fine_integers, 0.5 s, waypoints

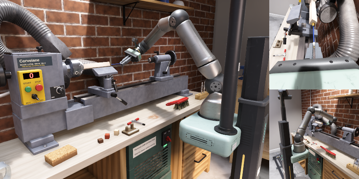R 603 115 331, 16 85 -50, 95 0 31, 6. Base. Camera -320 955 451, 68 -70 -23, -72 -69 -1
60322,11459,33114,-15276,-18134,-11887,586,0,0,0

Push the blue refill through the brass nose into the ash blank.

60383,14994,33114,-15484,-18176,-12020,0,2,-9,-5
